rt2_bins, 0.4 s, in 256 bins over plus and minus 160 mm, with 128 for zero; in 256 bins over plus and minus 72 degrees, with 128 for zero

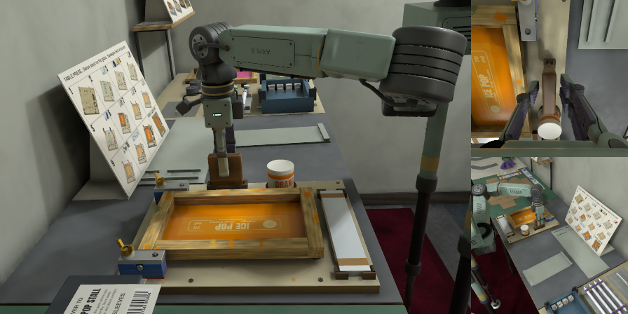R 631 131 89, 0 -1 -100, 0 -100 1, 38. Base. Camera 529 888 454, 9 -90 -42, -100 -7 -7

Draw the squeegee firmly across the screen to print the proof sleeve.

0 128 128 183 128 128 128 89 128 128 128
